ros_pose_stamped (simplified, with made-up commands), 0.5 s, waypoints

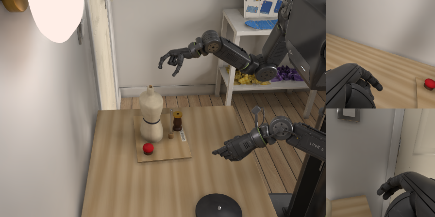R 531 -221 221, 49 39 -78, 78 -60 19, 54, tips 13 8 105, 20 74 106, 5 75 105, -8 34 55, -18 33 49. L 376 149 135, 48 -57 -67, -74 -67 5, 32, tips 13 -8 105, 13 -69 105, 5 -37 62, -9 -34 55, -18 -33 50. Base. Camera 594 969 880, -3 -81 -58, -100 4 0
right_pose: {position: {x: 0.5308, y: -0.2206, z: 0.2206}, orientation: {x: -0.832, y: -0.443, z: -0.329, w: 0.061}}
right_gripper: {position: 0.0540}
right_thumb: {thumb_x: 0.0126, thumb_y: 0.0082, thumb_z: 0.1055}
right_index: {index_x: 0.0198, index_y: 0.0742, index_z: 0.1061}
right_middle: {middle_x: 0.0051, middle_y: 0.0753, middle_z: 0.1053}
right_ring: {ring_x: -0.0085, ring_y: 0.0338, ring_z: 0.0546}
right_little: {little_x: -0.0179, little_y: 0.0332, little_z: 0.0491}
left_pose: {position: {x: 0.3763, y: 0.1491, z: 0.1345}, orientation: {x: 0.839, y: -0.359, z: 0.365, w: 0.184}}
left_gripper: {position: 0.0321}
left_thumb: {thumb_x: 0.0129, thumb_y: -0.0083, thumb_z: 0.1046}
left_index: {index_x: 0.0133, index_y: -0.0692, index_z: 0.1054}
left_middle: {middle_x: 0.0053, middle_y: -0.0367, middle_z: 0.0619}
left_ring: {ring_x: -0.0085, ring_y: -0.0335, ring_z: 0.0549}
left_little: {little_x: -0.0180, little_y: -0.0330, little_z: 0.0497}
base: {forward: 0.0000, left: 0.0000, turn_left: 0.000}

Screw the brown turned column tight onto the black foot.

right_pose: {position: {x: 0.5851, y: -0.1301, z: 0.2689}, orientation: {x: -0.776, y: -0.553, z: -0.251, w: 0.171}}
right_gripper: {position: 0.0662}
right_thumb: {thumb_x: 0.0127, thumb_y: -0.0001, thumb_z: 0.1042}
right_index: {index_x: 0.0197, index_y: 0.0786, index_z: 0.1056}
right_middle: {middle_x: 0.0052, middle_y: 0.0783, middle_z: 0.1053}
right_ring: {ring_x: -0.0085, ring_y: 0.0338, ring_z: 0.0556}
right_little: {little_x: -0.0177, little_y: 0.0334, little_z: 0.0501}
left_pose: {position: {x: 0.4030, y: 0.0576, z: 0.1460}, orientation: {x: 0.684, y: -0.644, z: 0.261, w: 0.222}}
left_gripper: {position: 0.0379}
left_thumb: {thumb_x: 0.0119, thumb_y: -0.0053, thumb_z: 0.1046}
left_index: {index_x: 0.0123, index_y: -0.0732, index_z: 0.1054}
left_middle: {middle_x: 0.0053, middle_y: -0.0367, middle_z: 0.0630}
left_ring: {ring_x: -0.0085, ring_y: -0.0344, ring_z: 0.0553}
left_little: {little_x: -0.0172, little_y: -0.0330, little_z: 0.0501}
